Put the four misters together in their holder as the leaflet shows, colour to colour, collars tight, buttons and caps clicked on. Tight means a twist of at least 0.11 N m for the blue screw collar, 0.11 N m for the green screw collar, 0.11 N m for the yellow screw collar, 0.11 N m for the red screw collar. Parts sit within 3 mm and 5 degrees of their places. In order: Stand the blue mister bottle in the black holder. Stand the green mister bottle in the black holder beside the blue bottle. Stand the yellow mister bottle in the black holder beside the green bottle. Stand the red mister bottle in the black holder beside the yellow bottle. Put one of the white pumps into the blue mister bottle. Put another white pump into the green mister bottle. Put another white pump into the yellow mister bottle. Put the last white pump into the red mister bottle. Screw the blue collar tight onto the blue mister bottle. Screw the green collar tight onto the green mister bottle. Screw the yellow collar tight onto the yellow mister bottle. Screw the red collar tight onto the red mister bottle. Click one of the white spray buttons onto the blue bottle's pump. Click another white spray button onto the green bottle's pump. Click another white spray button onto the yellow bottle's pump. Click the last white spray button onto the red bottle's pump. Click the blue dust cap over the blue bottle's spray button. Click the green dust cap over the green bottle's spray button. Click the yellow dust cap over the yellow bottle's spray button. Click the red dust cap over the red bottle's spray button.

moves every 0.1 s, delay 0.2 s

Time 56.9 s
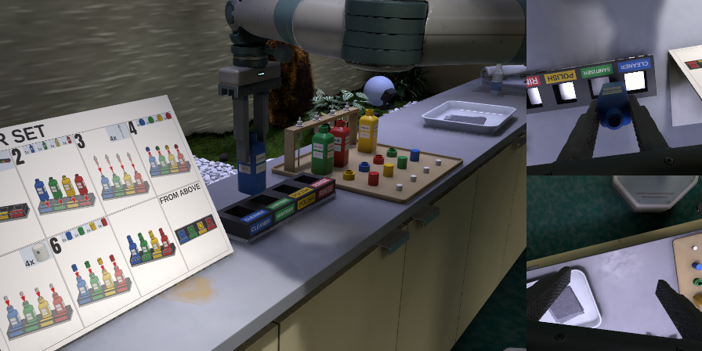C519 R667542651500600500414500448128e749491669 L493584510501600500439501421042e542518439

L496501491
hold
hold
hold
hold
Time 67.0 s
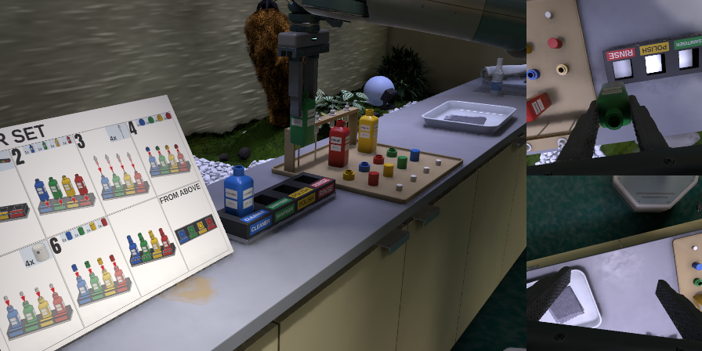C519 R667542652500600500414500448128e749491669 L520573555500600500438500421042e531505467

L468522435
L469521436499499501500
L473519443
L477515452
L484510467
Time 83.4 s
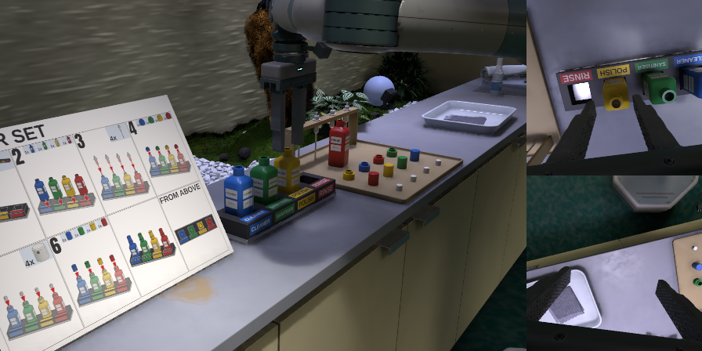C519 R667542651500600500414500448128e748491669 L515581537500600500439500420056e534511455

L533500561e486484559
L534502563e488484563
L534502563
L534502563
L535502563
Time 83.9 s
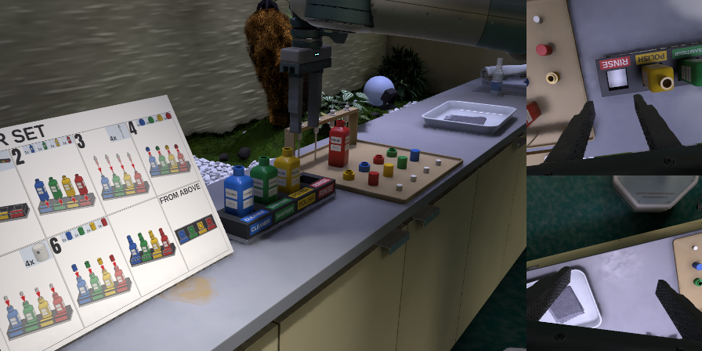C519 R667542652500600500414500448128e748491669 L525579557500600500439500420059e530506472

L535503564501500500503
L534503564e503492571
L534503563
L533502562
L531502555
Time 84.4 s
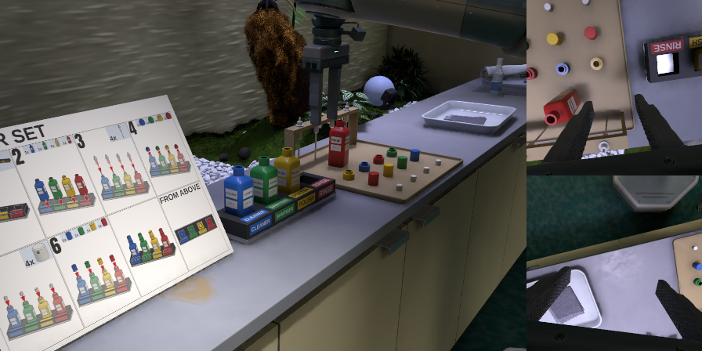C519 R667542652500600500414500448128e748491669 L539581584500600500440500420062e529501503

L525502545
L517501531
hold
hold
hold
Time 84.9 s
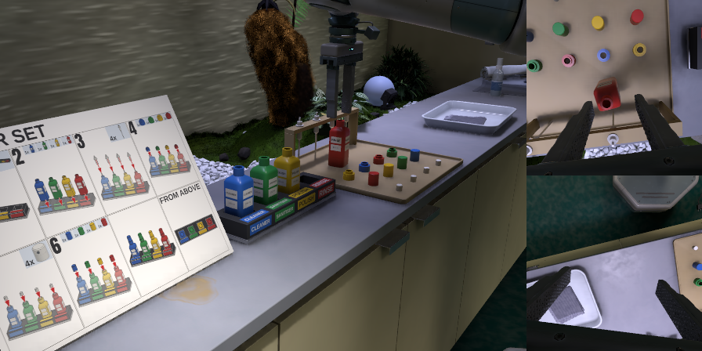C519 R667542652500600500414500448128e749491669 L549582603500600500440500420062e532501521

hold
R500499499
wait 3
L500499499
hold
hold
L500505499500497500500
L500512499500494500496
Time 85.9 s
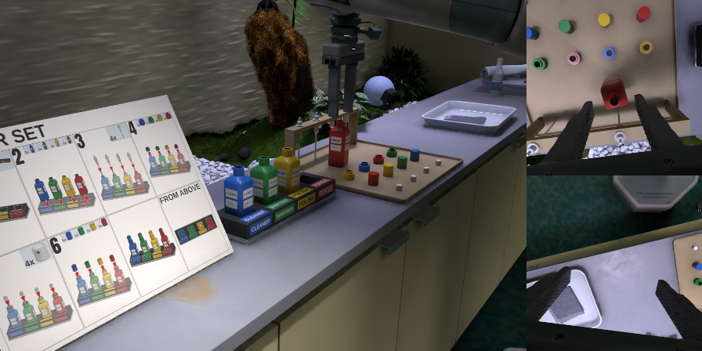C519 R667542652500600500414500448128e749491669 L550582605500600500439500420062e532501521

L500525499500492500500e500510507
L500535499500492500496
L500538498
L501535499500497500500
L501525499
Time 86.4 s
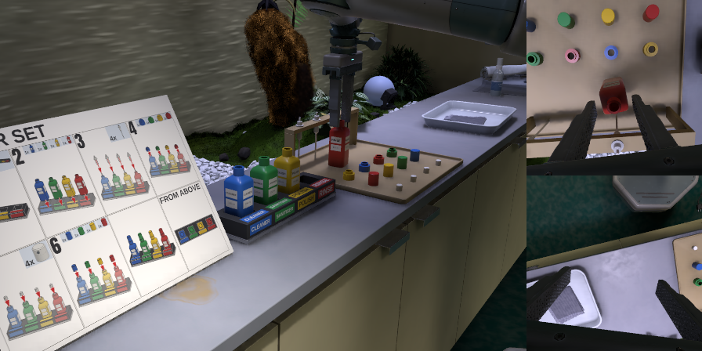C519 R667542652500600500414500448128e748491669 L550590605500600500446500416054e532503522

L501517499
hold
hold
hold
L500500499500500500460
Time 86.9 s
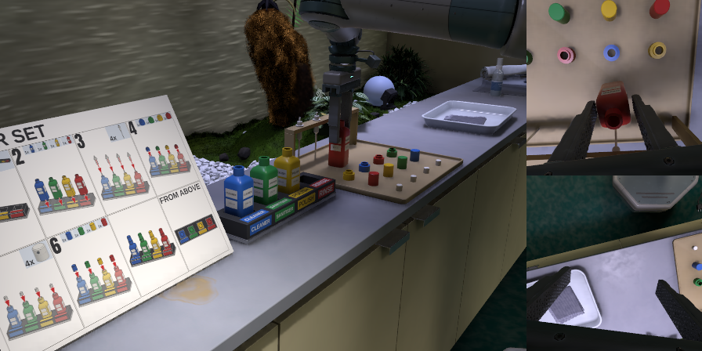C519 R667542652500600500414500448128e749491669 L550598604500600500447500415054e532509524

L500499499500500500460
L500499499500500500460
L501499499500500500490
L501497499500500500490
L501489499500500500490
L501477499
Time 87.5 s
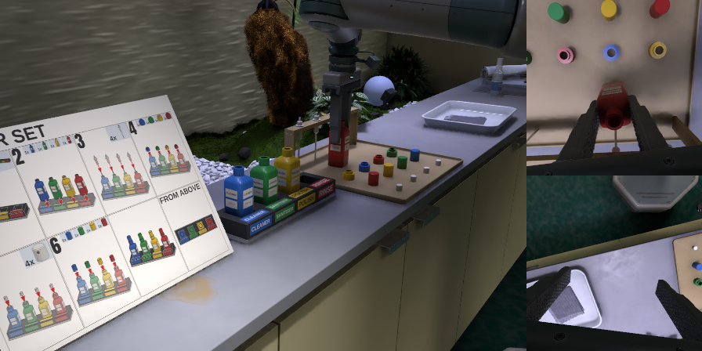C519 R667542652500600500414500448128e749491669 L550599604500600500447500415042e532509524

L500459499
L500444499
L500434499e505467496
L500431499e506465496
L499436496
